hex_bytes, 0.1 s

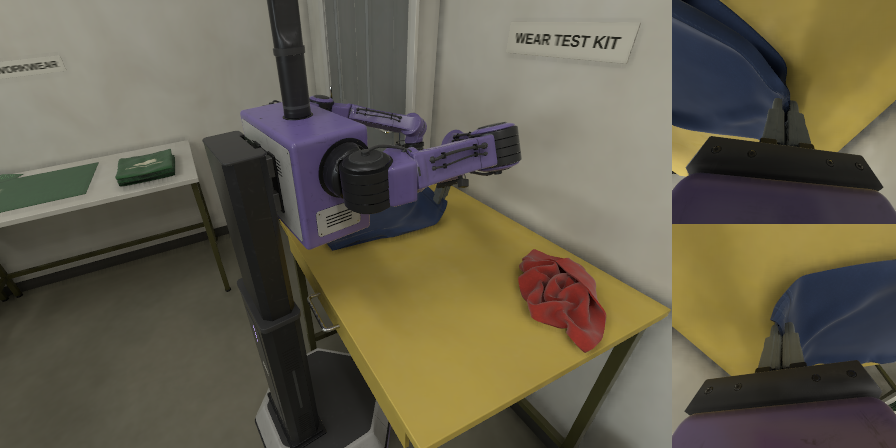R 309 589 1055, -14 97 20, -91 -4 -41, 6. L 254 588 1176, 5 98 -20, 91 3 41, 8. Base. Camera 1502, -4 53 85, 100 8 0

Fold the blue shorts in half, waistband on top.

7E184C7AE8328047F5F458017B97AA7DC7EB800F28800800800
